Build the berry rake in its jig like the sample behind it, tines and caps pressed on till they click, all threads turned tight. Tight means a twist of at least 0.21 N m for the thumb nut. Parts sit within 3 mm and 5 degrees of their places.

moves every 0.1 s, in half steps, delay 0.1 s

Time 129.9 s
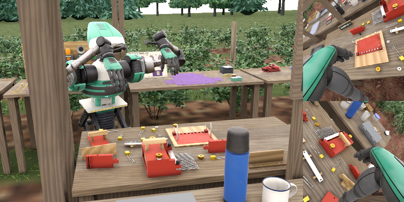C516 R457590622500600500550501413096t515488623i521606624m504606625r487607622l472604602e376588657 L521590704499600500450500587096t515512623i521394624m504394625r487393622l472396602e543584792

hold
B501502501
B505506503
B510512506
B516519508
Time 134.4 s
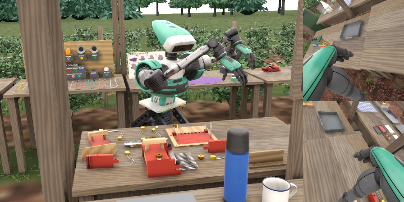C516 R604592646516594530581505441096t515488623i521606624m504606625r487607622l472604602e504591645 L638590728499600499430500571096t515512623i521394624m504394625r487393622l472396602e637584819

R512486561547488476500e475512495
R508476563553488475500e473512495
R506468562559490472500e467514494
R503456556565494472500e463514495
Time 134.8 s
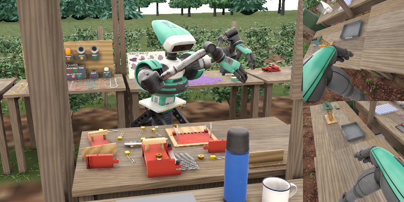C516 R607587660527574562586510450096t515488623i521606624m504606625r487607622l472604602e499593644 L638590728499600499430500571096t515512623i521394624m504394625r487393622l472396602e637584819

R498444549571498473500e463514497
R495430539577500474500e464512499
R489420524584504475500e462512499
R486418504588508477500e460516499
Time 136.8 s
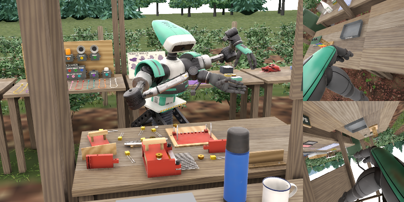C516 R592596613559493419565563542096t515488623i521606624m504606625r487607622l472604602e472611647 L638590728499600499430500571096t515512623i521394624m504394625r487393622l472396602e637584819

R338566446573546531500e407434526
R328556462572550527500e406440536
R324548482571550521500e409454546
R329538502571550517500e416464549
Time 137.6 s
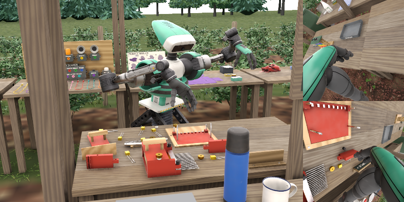C516 R526617613502579439582534547096t515488623i521606624m504606625r487607622l472604602e439595666 L638590728499600500430500571096t515512623i521394624m504394625r487393622l472396602e637584819

R396504558556532499500e451500557
R409502560552528497500e455506556
R423496558546524496500e462512551
R436494555542522495500e470512546
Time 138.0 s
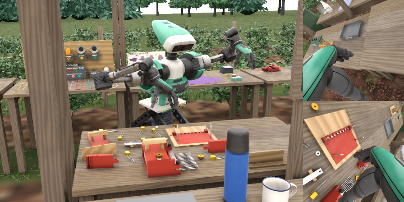C516 R508617627495595470590517539096t515488623i521606624m504606625r487607622l472604602e429596677 L638590728499600499430500571096t515512623i521394624m504394625r487393622l472396602e637584819

R448494549537518493500e475512542
R457494542531514494500e480512535
R466492535526510495500e485510528
R473494528520508495500e489510522
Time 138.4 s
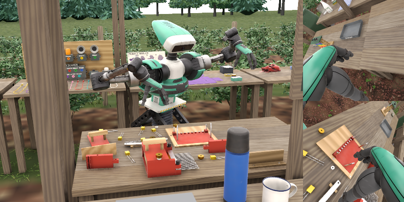C516 R499616637498600492594504533096t515488623i521606624m504606625r487607622l472604602e425598684 L638590728499600499430500571096t515512623i521394624m504394625r487393622l472396602e637584819

R480498521516506496500
R490496513510504497500
hold
hold
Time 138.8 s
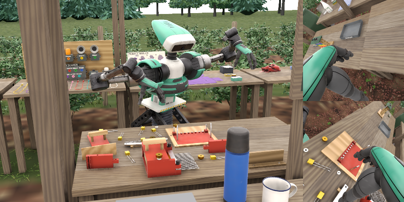C516 R496616640500600500595500530096t515488623i521606624m504606625r487607622l472604602e424599687 L638590728499600499430500571096t515512623i521394624m504394625r487393622l472396602e637584819

hold
hold
hold
Ri499500500m500496500
Ri498500500m500476497r500484501l500495502
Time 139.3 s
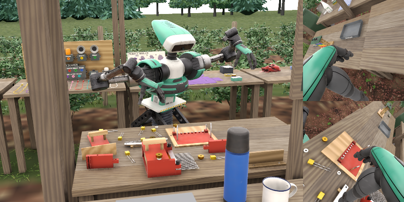C516 R496616640500600500595500530096t515488623i521606624m504606625r487607622l472604602e424599687 L638590728499600499430500571096t515512623i521394624m504394625r487393622l472396602e637584819

R500498500i496500500m501449480r500456492l502471507
Ri495500500m502445456r502438465l506442492
Rm502465456r503451448l507441464
Rm501487472r503477457l505466455
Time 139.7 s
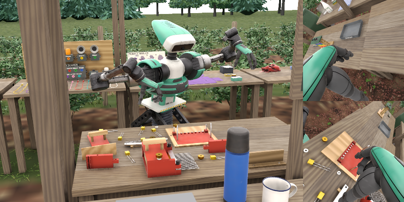C516 R496616640500600500595500530073t515488623i516605624m506546586r489544590l477547595e424599687 L638590728499600499430500571096t515512623i521394624m504394625r487393622l472396602e637584819

Rr501496479l501492465
Rm500499495l500500488
R498500500500498500500t500501500i500498500r500501496l500500495
R484512502500488500500t500507501i500493501m500500497
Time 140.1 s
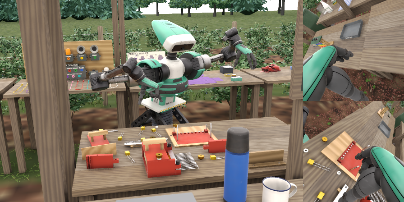C516 R496616640500600500595500530071t515488623i515603625m506544575r490540569l479538562e424599687 L638590728499600499430500571096t515512623i521394624m504394625r487393622l472396602e637584819

R466526502500474500500t500512501i500488500
R440546504500454500500t500515501i500492499r500500499
R422560504500438500500t500513500
R410570505500430502500t500513500i500494499
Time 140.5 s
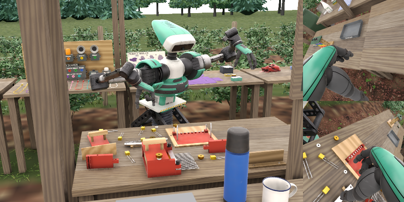C516 R486624641500600500583500555049t515503624i515590625m506544574r490540567l478539560e423600689 L638590728499600499430500571096t515512623i521394624m504394625r487393622l472396602e637584819

R408572506500426502500t500514500i500489500e497492508
R408574506500426502500t500512500i500486500e499472506
R408578506502426502500t500503500i500496500l501500499e501454504
R408580506500426502500t501518497i501482498m500500498r500500498l501501498e501444506
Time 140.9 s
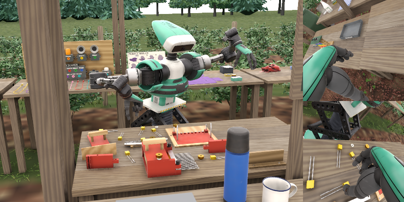C516 R468639642500600500546500589029t515517624i515578625m506544574r490540566l478539560e423595691 L638590728499600499430500571096t515512623i521394624m504394625r487393622l472396602e637584819

R412584507500430500500t499500500i500497500m500499500r500500499l501500500e506444499
R432576505500446500500t500499500e507454495
R458564503500464502500t499494501i499505501m500500501r500500501l500500501e509466491
R480540501498482502500e507480491
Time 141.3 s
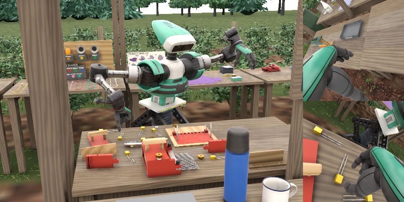C516 R453655643500600500508500600026t515519624i515575625m506543574r490540566l479539560e424586690 L638590728499600499430500571096t515512623i521394624m504394625r487393622l472396602e637584819

hold
Rt500501500
R500498500500500500500
R500500500
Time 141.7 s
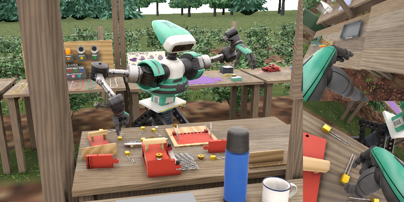C516 R453656643500600500507500600025t515519624i515575625m506543574r490540566l479539560e424585690 L638590728499600499430500571096t515512623i521394624m504394625r487393622l472396602e637584819

hold
R502508500
R505528495
R505538493
R503526496
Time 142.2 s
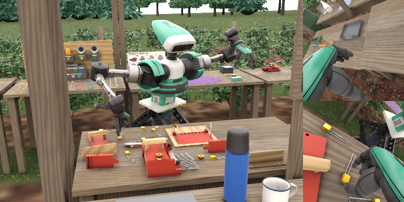C516 R453660643500600500507500600025t515519624i515575625m506543574r490540566l479539560e425586687 L638590728499600499430500571096t515512623i521394624m504394625r487393622l472396602e637584819

R502508498
hold
hold
hold
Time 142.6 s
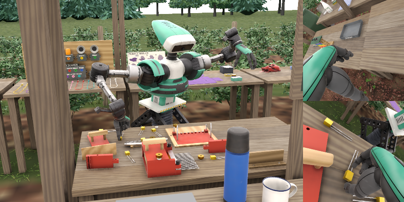C516 R454662642500600500507500600025t515519624i515575625m506543574r490540566l479539560e425586687 L638590728499600499430500571096t515512623i521394624m504394625r487393622l472396602e637584819

hold
R500506500t500504500i500495500
R500510500t500510500i500490500
R500512500t500511500i500488500
R500510500t500511500i500488500
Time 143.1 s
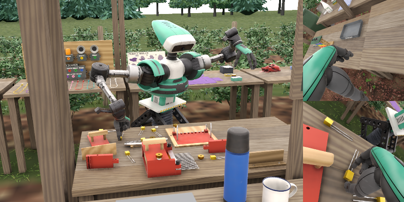C516 R454663642500600500507500600016t515525624i515569626m506543574r490540566l479539560e425586686 L638590728499600499430500571096t515512623i521394624m504394625r487393622l472396602e637584819

R498508500t500502499i500496499
Rt501508498i502490497m500500498r500500498l500500498
Rt502515495i503484494m500500497r500500497
Rt502519494i503482493l501500497
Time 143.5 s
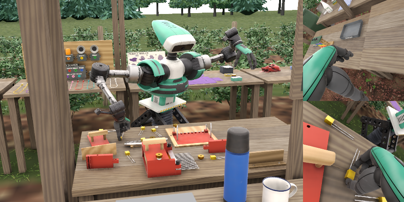C516 R454664642500600500507500600009t515530624i516562625m506544573r490540565l479539559e425586686 L638590728499600499430500571096t515512623i521394624m504394625r487393622l472396602e637584819

R500500500t502520494i502482494m500500497r500500497
Rt502519494m500500497r500500497l501500497
Rm500500497
Rm500500497r500500497l500500498
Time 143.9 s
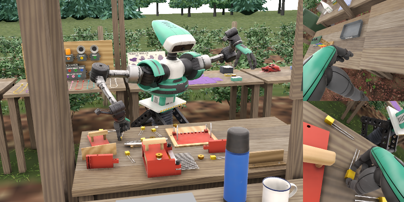C516 R454664642500600500507500600007t515531624i515562625m506544569r491540562l479539556e425586686 L638590728499600499430500571096t515512623i521394624m504394625r487393622l472396602e637584819

Rm500500497l500500498
Rm500500497r500500497l500500498
hold
R506488501m500500497r499501498l500501498
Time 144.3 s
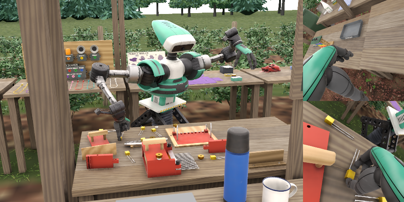C516 R454664642500600500507500600008t515530624i515562625m506544566r491540558l479539553e425586686 L638590728499600499430500571096t515512623i521394624m504394625r487393622l472396602e637584819

R516462502
R543444505500496500500
R582440508500494500500i503482493m500501499r500501499l500501499
R614450512500490500500
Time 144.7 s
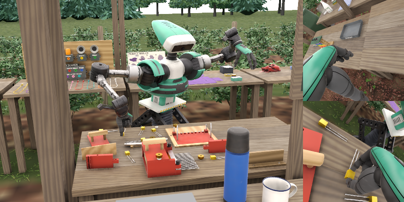C516 R462655643500600500505500600008t515531624i515562625m506544563r490541557l479541552e426586686 L638590728499600499430500571096t515512623i521394624m504394625r487393622l472396602e637584819

R629462514500490500500
R631470513500490500500r500502499
R631472513502490500500
R631470515502490498500
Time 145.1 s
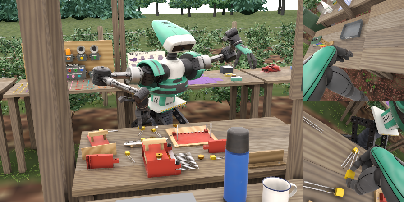C516 R488648645499600500498500600008t515530624i515562625m506545563r490543556l478541551e432591674 L638590728499600499430500571096t515512623i521394624m504394625r487393622l472396602e637584819

R633472515500490498500
R635476515500490498500
R635482513500490498500
R625506512500490498500
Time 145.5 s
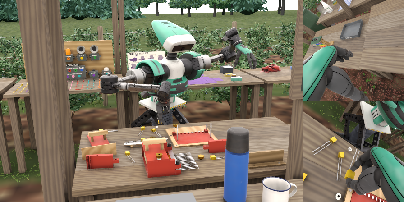C516 R514644648500600500490500600008t515530624i515562625m506545563r490543556l478541551e447599658 L638590728499600499430500571096t515512623i521394624m504394625r487393622l472396602e637584819

R610540512500492498500
R578566508500494498500e564530468
R539572505
R508556499
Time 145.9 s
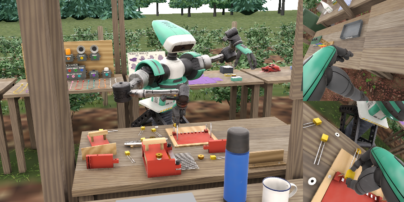C516 R531654650500600500486500599008t515530624i515562625m506545563r490543556l478541551e461606650 L638590728499600499430500571096t515512623i521394624m504394625r487393622l472396602e637584819

R498530500
R498508498
hold
hold
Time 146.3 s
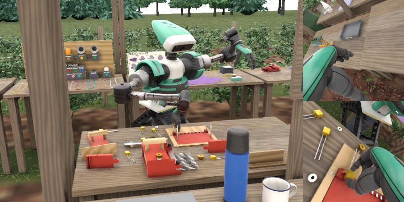C516 R531658650501600500486500599008t515530624i515562625m506545563r490543556l478541551e460607651 L638590728499600499430500571096t515512623i521394624m504394625r487393622l472396602e637584819

R502502500502500502500
R504504499
R502508500
R500510500
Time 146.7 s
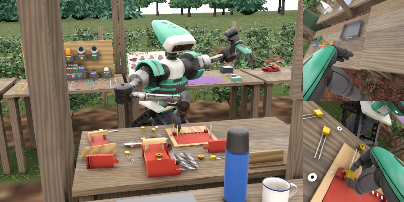C516 R531659650500600501486499599008t515530624i515562625m506545563r490543556l478541551e461607650 L638590728499600499430500571096t515512623i521394624m504394625r487393622l472396602e637584819

R498512498
R498510498
R498508500
R500506502
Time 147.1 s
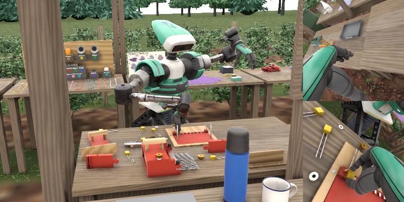C516 R531661650500600501486499599008t515530624i515562625m506545563r490543556l478541551e461608650 L638590728499600499430500571096t515512623i521394624m504394625r487393622l472396602e637584819

R500504500
hold
hold
hold
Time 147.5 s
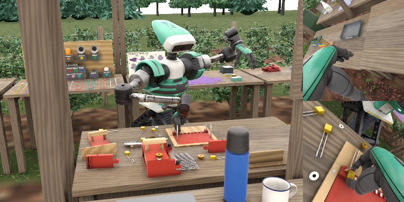C516 R531661650500600501486499599008t515530624i515562625m506545563r490543556l478541551e461608650 L638590728499600499430500571096t515512623i521394624m504394625r487393622l472396602e637584819

R500506502
R500514502
R500518502
R500518500
R500520500
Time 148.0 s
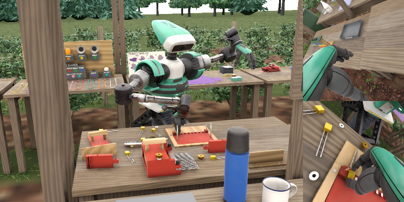C516 R531662650500600501486499599008t515530624i516561625m506545563r490543556l478541551e461608650 L638590728499600499430500571096t515512623i521394624m504394625r487393622l472396602e637584819

R500522498
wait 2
R500510500t501510498i502491498
R500500500500500500500t500501500i500500501
R500496500t500499500i500501500
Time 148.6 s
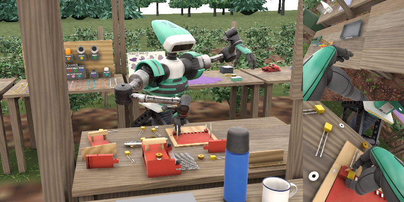C516 R531662650500600501486499599009t515529624i516560624m506545563r490543556l478541551e461608650 L638590728499600499430500571096t515512623i521394624m504394625r487393622l472396602e637584819

R500488500t500499500i500502500
R500464502t500498500i500501499
R496436499500504500500t500497500i500502500
R478420485500526500500t500492500i500509500m500499504r500499504l500500502
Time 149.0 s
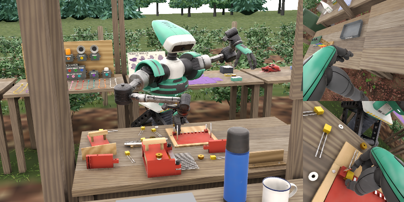C516 R531658650501600501486499599012t515527624i516563625m506545563r490543556l478541551e461607651 L638590728499600499430500571096t515512623i521394624m504394625r487393622l472396602e637584819

R459418467500552500500i499510501l500499503
R444436455500570502500m500500506r500498507l500498506
R439458449500578502500m500500506
R437478448500580502500i500502500m500500506r499500503l500500503
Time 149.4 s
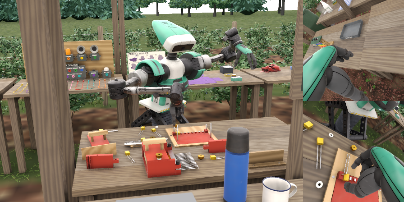C516 R523644643500600501522499598024t515520624i515573625m506544568r490541561l478540555e447599658 L638590728499600499430500571096t515512623i521394624m504394625r487393622l472396602e637584819

R437486448500580500500m500500502r500500502l501500502
R437492448500580500500m500500502r500500502e437470562
R437494448500580500500m500500502e444478564
R439496449500580500500r500500502l500500501e452478563
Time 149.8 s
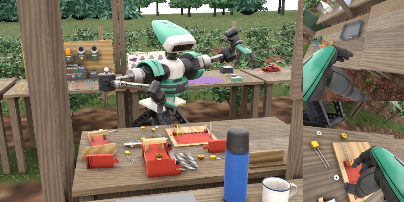C516 R511641633500600501570499571025t515519624i515574625m506544572r490541565l479539558e435593670 L638590728499600499430500571096t515512623i521394624m504394625r487393622l472396602e637584819

R437496450500580502500r500499501l500500501
R437498450500580502500
R437496448498580500500
R439496447498580500500
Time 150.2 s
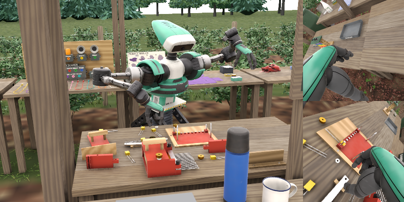C516 R498640623500600501597499523025t515519624i515575625m506544574r490540566l479539559e427588682 L638590728499600499430500571096t515512623i521394624m504394625r487393622l472396602e637584819

R439496447498580502500
R439496449500580502500
R437498450500582500500
R437502450498582500500
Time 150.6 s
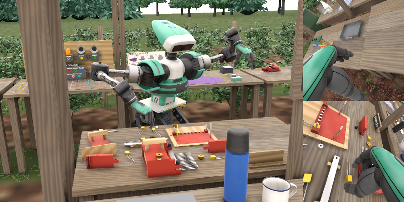C516 R485639612500600501595500468025t515519624i515575625m506544574r490540566l479539559e424582691 L638590728499600499430500571096t515512623i521394624m504394625r487393622l472396602e637584819

R437508450498580502500
R439518449498580502500
R441530449500578502500
R452562458500564500500
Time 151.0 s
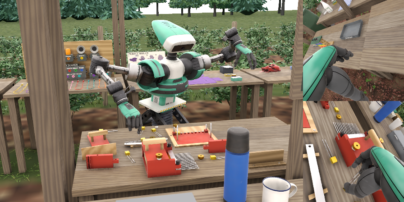C516 R473642602500600501563500422025t515519624i515575625m506544574r490540566l479539559e426574694 L638590728499600499430500571096t515512623i521394624m504394625r487393622l472396602e637584819

R466592468498548500500
R482600484498526500500
R493582495500510502500
R500548502
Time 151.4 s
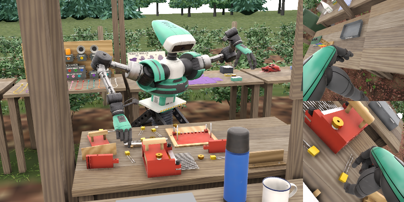C516 R466658596501600500538500407025t515519624i515575625m506544574r490540566l479539559e429572687 L638590728499600499430500571096t515512623i521394624m504394625r487393622l472396602e637584819

R502520502
hold
hold
hold
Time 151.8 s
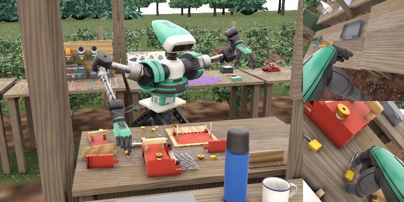C516 R466662596500600500538500407025t515519624i515575625m506544574r490540566l479539559e430572686 L638590728499600499430500571096t515512623i521394624m504394625r487393622l472396602e637584819

R500504500t500506500i500494500
R502510500t500511500i500489500
R502512500t500512500i500488500
R500512500t500506500i500493500
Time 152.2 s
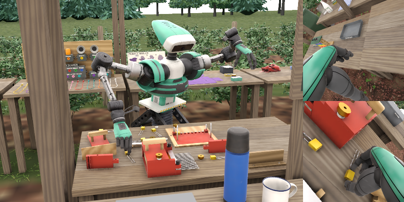C516 R467663596500600500538500407012t515528624i515566626m506544574r490540566l479539559e430572685 L638590728499600499430500571096t515512623i521394624m504394625r487393622l472396602e637584819

Rt500505498i501494498m500500499
Rt501512496i502488496m500500497r500500497l500500498
Rt501519493i503481493l501500497
Rt502519494m500500497r500500497
